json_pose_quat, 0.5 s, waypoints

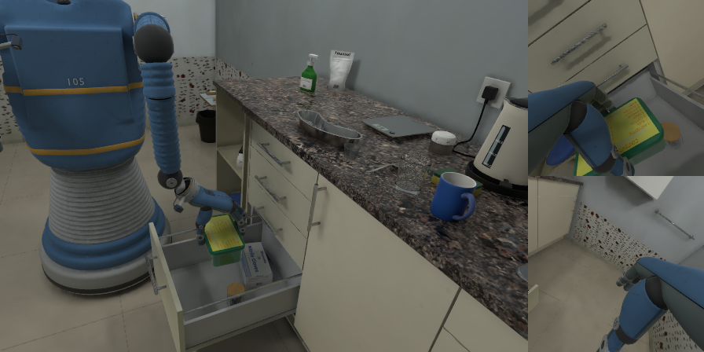R 677 -164 887, 0 0 -100, 100 0 0, 154, tips 26 -17 196, 37 167 198, 7 168 200, -22 168 194. L 534 421 426, 1 10 -99, -2 -99 -10, 128, tips 27 1 198, 37 -153 200, 8 -153 199, -22 -154 194. Camera 1527 112 1264, -79 37 -48, 39 92 7
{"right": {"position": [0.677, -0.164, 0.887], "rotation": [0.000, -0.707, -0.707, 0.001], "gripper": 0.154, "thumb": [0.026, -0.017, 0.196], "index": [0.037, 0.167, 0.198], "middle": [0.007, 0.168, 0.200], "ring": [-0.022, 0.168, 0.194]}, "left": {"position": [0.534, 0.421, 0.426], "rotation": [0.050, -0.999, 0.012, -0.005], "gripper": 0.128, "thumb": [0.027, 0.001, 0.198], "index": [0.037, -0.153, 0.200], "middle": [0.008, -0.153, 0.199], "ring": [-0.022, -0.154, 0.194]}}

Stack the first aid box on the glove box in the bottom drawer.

{"right": {"position": [0.677, -0.165, 0.873]}, "left": {"position": [0.534, 0.420, 0.412], "rotation": [0.050, -0.999, 0.012, -0.004], "gripper": 0.113, "thumb": [0.027, -0.022, 0.200], "index": [0.036, -0.138, 0.201], "middle": [0.007, -0.146, 0.200], "ring": [-0.022, -0.149, 0.194]}}
